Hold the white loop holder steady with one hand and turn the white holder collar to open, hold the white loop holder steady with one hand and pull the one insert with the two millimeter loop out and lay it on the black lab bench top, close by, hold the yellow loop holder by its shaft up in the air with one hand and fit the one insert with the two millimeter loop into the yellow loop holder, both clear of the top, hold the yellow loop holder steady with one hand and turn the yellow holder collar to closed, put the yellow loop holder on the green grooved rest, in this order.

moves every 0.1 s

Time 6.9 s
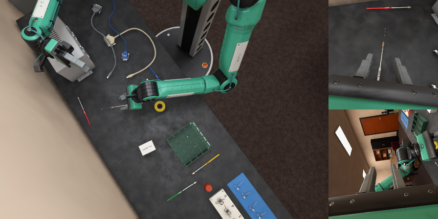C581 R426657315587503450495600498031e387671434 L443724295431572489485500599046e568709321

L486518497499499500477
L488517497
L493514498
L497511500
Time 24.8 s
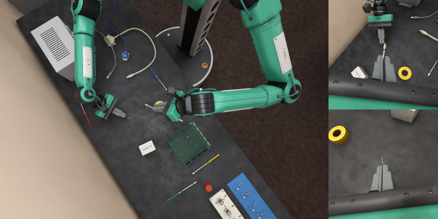C581 R447729279563571468455500411000e414673390 L486681283425566505539537584003e613674299

R498514501
R500505501
hold
hold
hold
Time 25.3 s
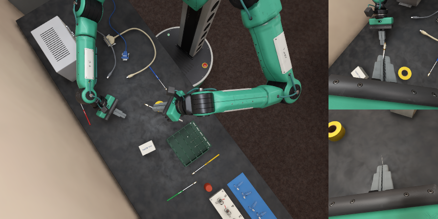C581 R446732279563571468454500411000e415674389 L486681283425566505539537584003e613674299

R500500502
R500502502
R500503502
R500503501
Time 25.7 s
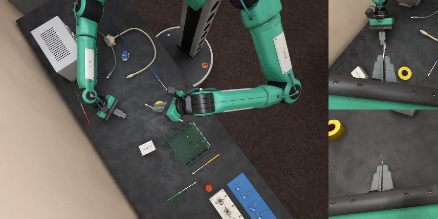C581 R446733279563571468454500411000e416674389 L486681283425566505539537584003e613674299

R500503501
R500503501
R500499501
hold
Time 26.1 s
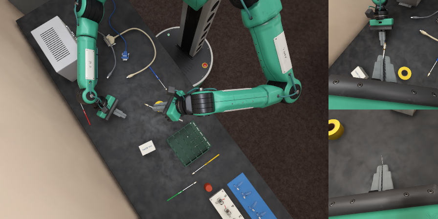C581 R446733279563571468454500411000e416674389 L486681283425566505539537584003e613674299

hold
R500499502
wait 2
R500499502500501500509
hold
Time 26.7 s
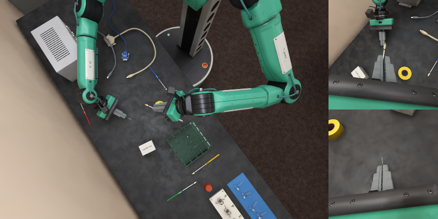C581 R446733279562571467454500411004e416675389 L486681283425566505539537584003e613674299

hold
hold
hold
hold
R500497501 L495500503501498500500
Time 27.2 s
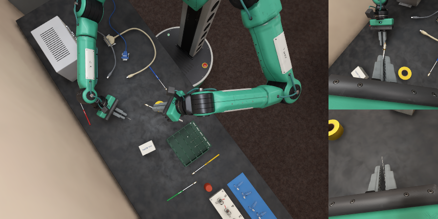C581 R446733279562571467454500411009e416675389 L486681283425566505539537584003e613674299

R500494501 L489502504502496500500
R499489502 L478508506504493499500
R498485503 L468513508507490499500
R495477506 L463517510508488499500
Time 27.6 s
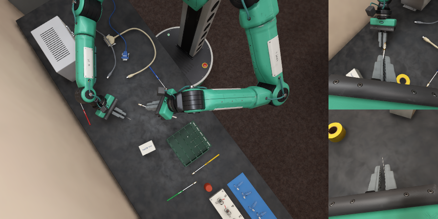C581 R446729280562571467454500411009e414673390 L477685285425567502530530590003e603681299

R490469510500500500491 L462522510508487499500
R484462515 L462527511508487499500
R481460518 L463531511508487499500
R478463521500500499500 L465533509507488499500
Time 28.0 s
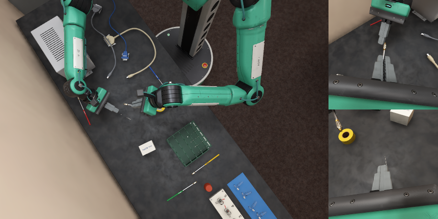C581 R439715285562571467453500412000e404669397 L460697289427568497512518598003e586694303

R477468523 L468534508506489499500
R481478519 L470536508506490499500
R488488513500500499510 L472538508506490499500
R495495506500500499509 L473539507506490499500
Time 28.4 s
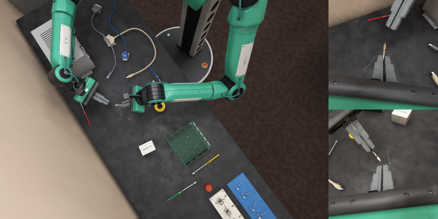C581 R431705293562571467453500412010e396666405 L447713292429570492497508600003e573703312

R498498502 L474540507505491500500e473518525
L479538506504493500500e478515523
L485533504504494500500
L492524502
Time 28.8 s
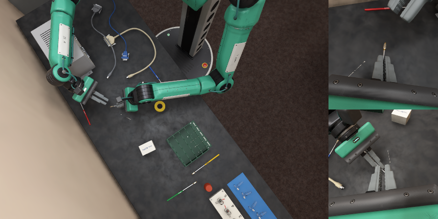C581 R431705293563570467453500412008e396666405 L437730294431571490485500599003e563710321

L498516502
L501508501
L501503501500499499500
hold
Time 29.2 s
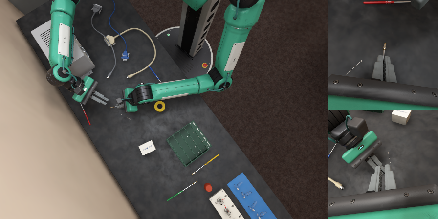C581 R431705293563570467453500412008e396666405 L436734294431571489484500599003e563711323

L500501501500500500500
hold
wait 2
L500499501
hold
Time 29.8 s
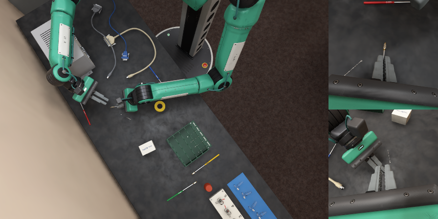C581 R431705293563570467453500412008e396666405 L436734294431571489484500599003e563711323

hold
hold
L501499501500500500510
L501499501500500500509
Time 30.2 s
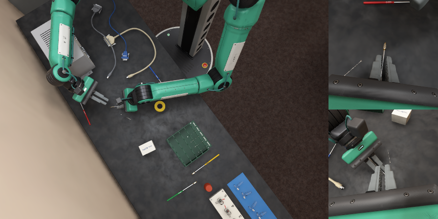C581 R431705293563570467453500412008e396666405 L436734294431571489484500599009e563711323

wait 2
R501499501
R502499500 L501496500
R504500499 L502492499
R506502496 L507486496500499500500
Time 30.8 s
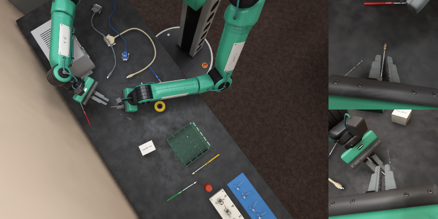C581 R431705292563570467453500412008e396666404 L436733294431571489484500599012e563710322

R509504493 L514482491500498499540
R511506491 L525480483500497499540
R512508490 L535481476501496499540
R512511491 L540484473501496499520
